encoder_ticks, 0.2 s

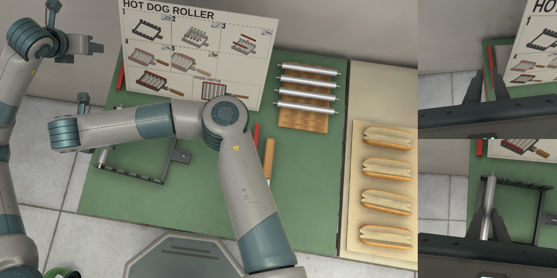R joints 84 -16 -91 90 -113 98 112, 488 237 920, 30 -4 -95, -12 -99 0, 21. L joints 54 39 -28 105 -124 102 39, 706 301 1015, 47 -16 -87, -2 -99 17, 23. Torso joints 696. Base. Camera 208 -88 1911, 29 4 -96, 13 -99 -1
3002,1861,1014,3074,766,3163,3328,21,2667,2495,1726,3248,633,3209,2486,23,696,0,0,2048

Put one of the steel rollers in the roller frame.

2983,1860,994,3063,750,3148,3331,11,2667,2495,1726,3248,633,3209,2486,23,696,0,0,2048
